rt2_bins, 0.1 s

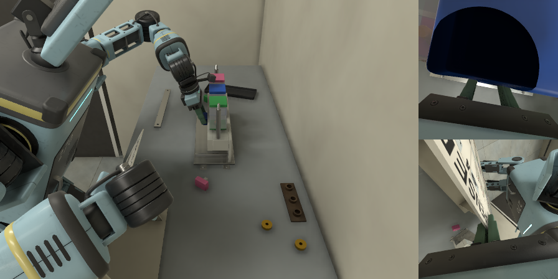R 331 -288 246, -41 57 -71, -87 0 50, 3. L 486 252 92, 34 0 -94, 0 -100 0, 43. Base. Camera 511 -678 690, 0 80 -60, 100 0 0

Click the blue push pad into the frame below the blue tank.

0 128 128 128 128 128 128 255 127 128 128 128 129 128 179 128 128 128
